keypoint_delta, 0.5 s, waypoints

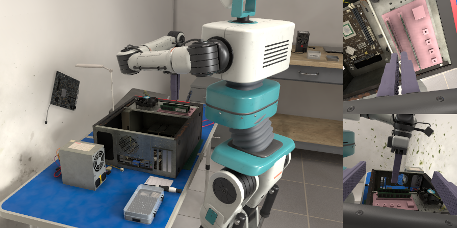R 120 385 1604, -49 0 -87, -87 0 49, 128. L 23 494 1423, 1 100 -3, 54 2 84, 6. Base. Camera 739, 0 38 93, 100 -1 0

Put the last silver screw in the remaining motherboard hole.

R500500500 L334503403501499469491497493 B500500500
